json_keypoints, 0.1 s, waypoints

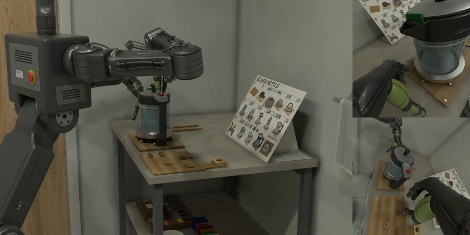R 379 -166 270, -1 1 -100, 84 54 0, 27, tips 15 26 124, 23 68 125, 6 68 125, -10 40 66, -22 39 59. L 593 167 64, -30 -21 -93, -59 81 1, 71, tips 15 12 123, 15 -104 124, 6 -44 74, -10 -40 66, -21 -39 60. Base. Camera -841 -1546 623, 67 71 -24, 73 -69 0
{"right": {"points": [379.6, -166.7, 390.0, 359.1, -178.5, 270.1, 398.4, -153.0, 270.0], "thumb": [15.1, 26.0, 124.0], "index": [23.4, 67.7, 125.4], "middle": [6.4, 67.9, 124.9], "ring": [-10.1, 40.2, 66.0], "little": [-21.6, 39.4, 59.4]}, "left": {"points": [628.7, 192.5, 175.9, 565.7, 203.7, 64.6, 619.5, 130.5, 63.9], "thumb": [15.2, 12.1, 122.6], "index": [15.3, -103.7, 124.4], "middle": [6.1, -43.7, 74.1], "ring": [-9.7, -40.1, 65.9], "little": [-21.0, -38.7, 59.8]}, "base": [0.0, 0.0, 0.000]}

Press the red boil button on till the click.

{"right": {"points": [379.7, -166.5, 389.7, 359.7, -178.2, 269.7, 398.3, -152.9, 269.7], "thumb": [15.4, 26.3, 123.9], "index": [23.2, 68.4, 125.4], "middle": [6.4, 67.8, 125.0], "ring": [-10.1, 40.2, 65.4], "little": [-20.9, 39.5, 58.9]}, "left": {"points": [622.8, 185.2, 160.3, 559.2, 195.8, 49.4, 613.2, 123.0, 48.5], "thumb": [15.4, 11.5, 123.2], "index": [15.3, -105.9, 123.5], "middle": [6.1, -43.7, 74.2], "ring": [-9.7, -40.1, 65.8], "little": [-20.7, -38.6, 59.8]}}
